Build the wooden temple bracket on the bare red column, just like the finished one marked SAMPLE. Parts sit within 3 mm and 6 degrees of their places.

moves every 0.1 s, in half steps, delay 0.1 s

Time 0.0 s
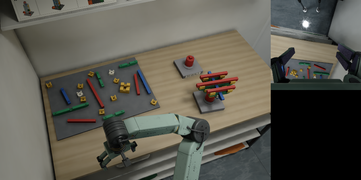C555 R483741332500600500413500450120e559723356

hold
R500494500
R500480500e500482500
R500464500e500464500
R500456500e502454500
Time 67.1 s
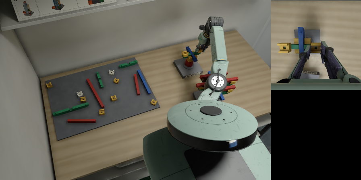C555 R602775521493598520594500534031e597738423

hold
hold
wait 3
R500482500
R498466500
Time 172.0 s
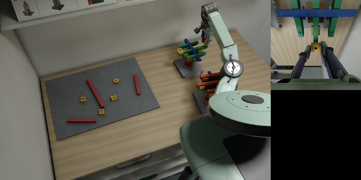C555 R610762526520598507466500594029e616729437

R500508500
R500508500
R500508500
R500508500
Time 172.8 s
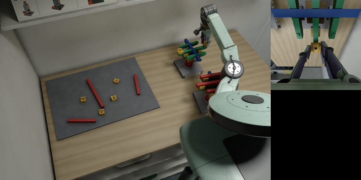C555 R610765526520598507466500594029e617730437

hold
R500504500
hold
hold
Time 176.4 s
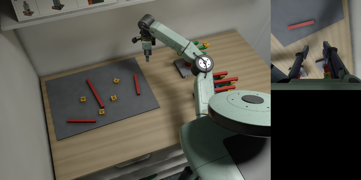C555 R515770499508600499509500600045e582730446

R394540471502514506500
R394544471502514506500
R394548471502514506500
R398552472502514506500
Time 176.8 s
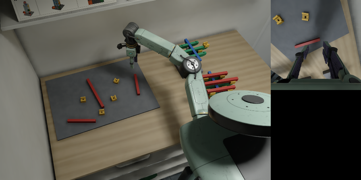C555 R493779492504600499519500598045e568734447

R405554474502512506500
R417558477502510504500
R433558482502510504500
R453554487
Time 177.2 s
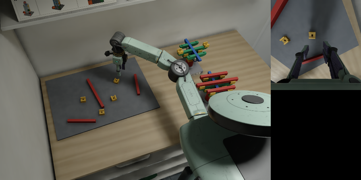C555 R475790487501600499527500596045e554740446

R472548494502504502500
R488538497502504502500
R496526498
R500514500
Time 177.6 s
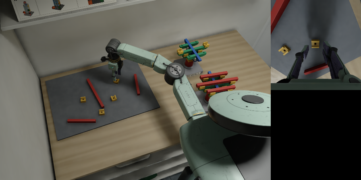C555 R469800485500600500530500595045e550745445

hold
R500504500
hold
hold
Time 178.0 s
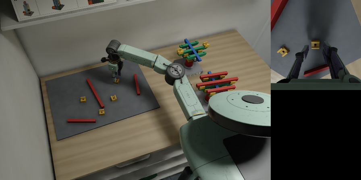C555 R469801485500600500530500595045e550746446

hold
R500512498
R500526498
R502536498e504528506
R502536500e506522504
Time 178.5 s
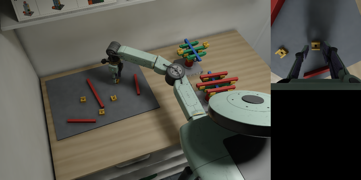C555 R469805485500600500530500595045e551748446

R500532500e504516502
R500520500e502510502
R500512498
R500504500
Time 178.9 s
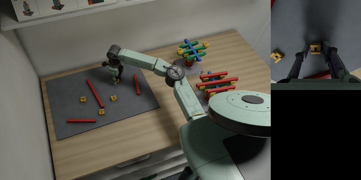C555 R469810485500600500530500595045e551752447

hold
R500500500500498500460
R500500500500498500460
R500500500500500500460
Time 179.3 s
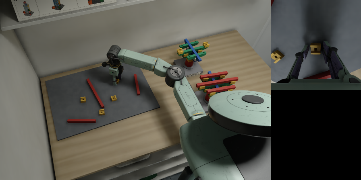C555 R469810485500600500530500595045e552752447

R500500500500500500460
hold
hold
hold
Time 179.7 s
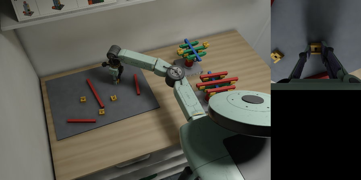C555 R469810485500600500529500596030e552752447

hold
hold
hold
R502482500500502500500
R504462500500506500500
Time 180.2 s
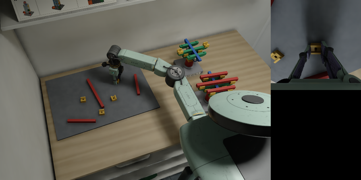C555 R469810485500600500529500596029e552752447

R516440501500510500500
R530430504500512500500
R550422509498514500500
R565420510498518500500
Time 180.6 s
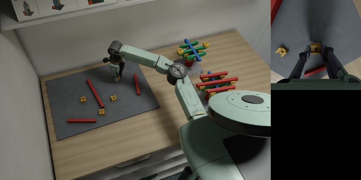C555 R471802485499600501534500594029e555747447

R577424511498520500500
R585430511500522498500
R591438514500522498500
R595442514498522500500
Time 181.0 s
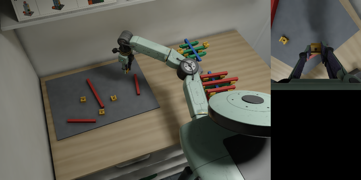C555 R487784488499600500547500588029e568738448

R597448516498524500500
R599450516498524500500
R601454514498524498500
R601456514500524498500
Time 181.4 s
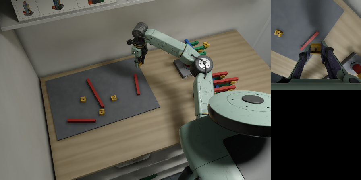C555 R505775491499600500560500580029e584732447

R601460516500526500500
R603462517500526500500
R605466515498524500500
R605470515498524498500
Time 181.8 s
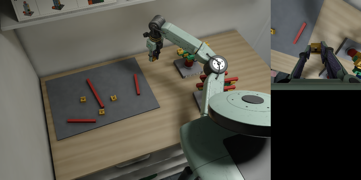C555 R528765494499600501575500567029e599728443

R607472515500524498500
R607474517500524500500
R609478517500522500500
R607484517500520500500
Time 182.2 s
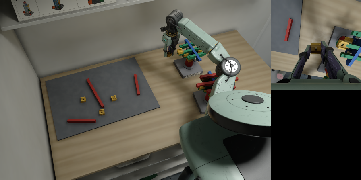C555 R550759498499600501585500553029e613725437

R601492514500518498500
R597496514500518498500
R581506513500514498500
R565516510500512500500
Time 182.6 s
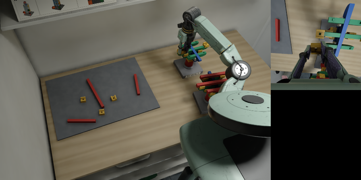C555 R569756500499600501591500542029e622724432

R544526507500508500500
R528530504500506500500
R510526503
R502516500
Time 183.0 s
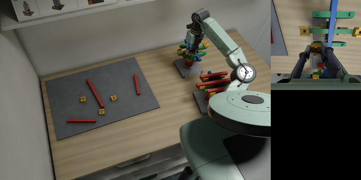C555 R582761502499600501594500535029e628727429

R500508500
R500504500
hold
hold
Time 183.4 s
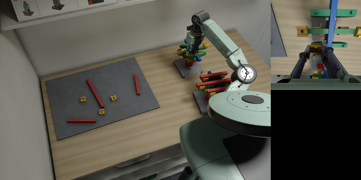C555 R582763503500600501594500534029e629728429

hold
R500500500
R500502500
R500504500
R500506498
R500506498
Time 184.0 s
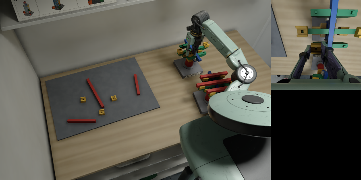C555 R582764503499600501594500535029e629728429

R500506500
R500506500
R500508500
R500508500
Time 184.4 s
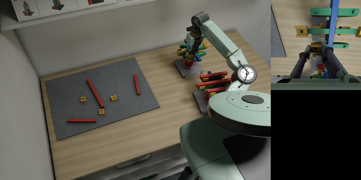C555 R582765502499600501594500535029e629729429

R500506500
R500504500
R500504500
R500504500
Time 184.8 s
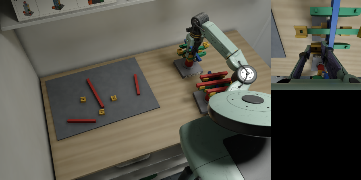C555 R582766502500600501594500535029e630729429

hold
hold
hold
R500500500500500500510
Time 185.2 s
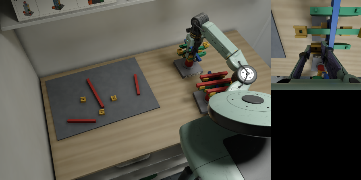C555 R582767502500600501594500535029e630730429

hold
hold
hold
hold
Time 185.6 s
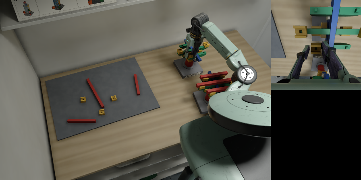C555 R582767502500600501594500534039e630730429

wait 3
R500484500
R500466498
R494458496
R486464493500502500500
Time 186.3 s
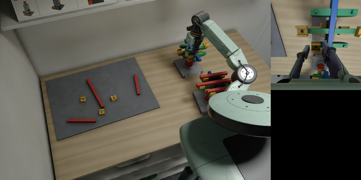C555 R582762502500600501594500534039e629728429

R469472484
R454478473500502500505
R432488460e488494505
R417496453500502500500
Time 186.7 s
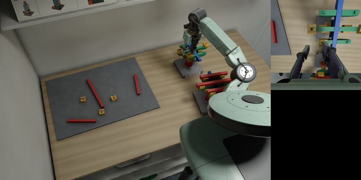C555 R575757498500600501594500533042e627724429

R407504448498502500500
R403508446498504500500
R401512446
R401516446500504500500
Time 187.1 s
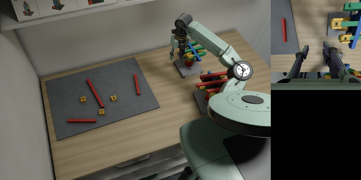C555 R556758487500600501595500531044e623723431

R401518444
R405520446500504502500
R405522446500504502500
R403522446498504502500
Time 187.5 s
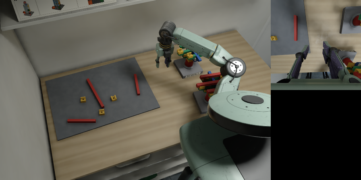C555 R535762475500600501596500529044e615721434

R403524446498504500500
R405526446500504500500e438504524
R405528446500504502500e436528534
R405526448500504502500e430530532
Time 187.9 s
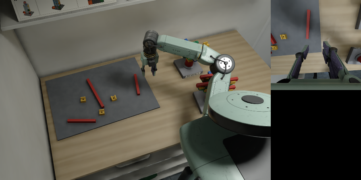C555 R516767464501600501597499526044e603720438

R403528448e424518523
R405530448500504500500
R405532446500504502500
R409534446500504502500
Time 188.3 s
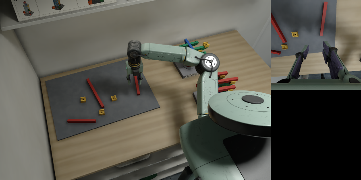C555 R496773453501600500597499523044e587724443

R407536446500504502500
R405536446
R405540448500504500500
R411542450
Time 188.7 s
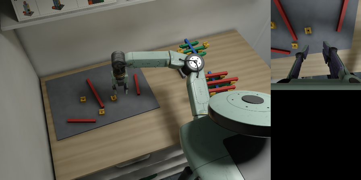C555 R479779443500600500598500521044e569726444

R413544450500502502500
R415546453500502502500
R426546459
R440546466502502502500
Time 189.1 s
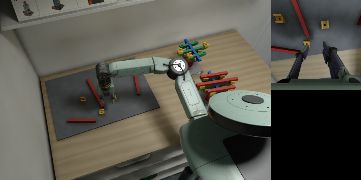C555 R459790431501600500598499519044e551730441

R457542477502502502500
R471540484500502502500
R486532493
R496522498
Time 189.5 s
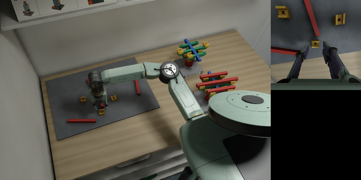C555 R451799427500600500598500518044e541735439

R500512498
R500508500
hold
hold
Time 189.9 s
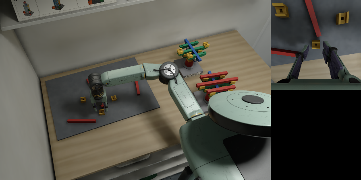C555 R451801427500600500598500518044e540736439

hold
R502514498
R502528496
R502536496
R500534498
